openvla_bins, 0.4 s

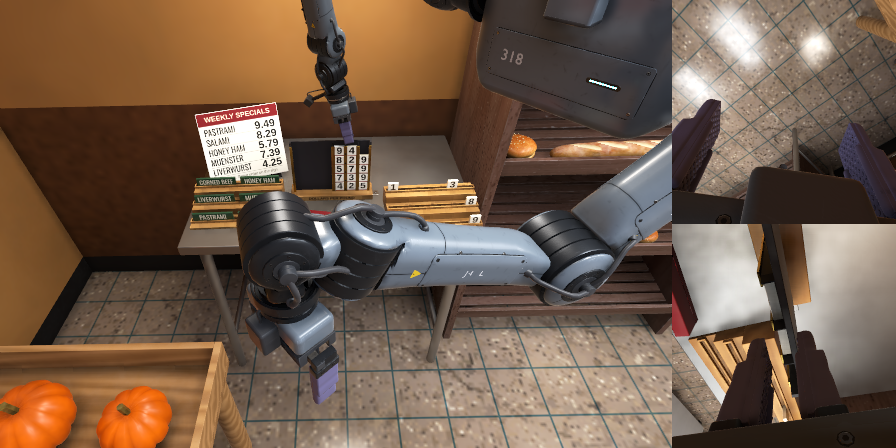R 37 -263 1228, 24 72 65, 0 -67 74, 22. L -48 168 508, 2 74 67, -65 -50 57, 94. Base. Camera 857, -2 -74 -68

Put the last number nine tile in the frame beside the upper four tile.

172 129 104 127 123 130 59 128 128 128 128 128 128 255 128 128 128
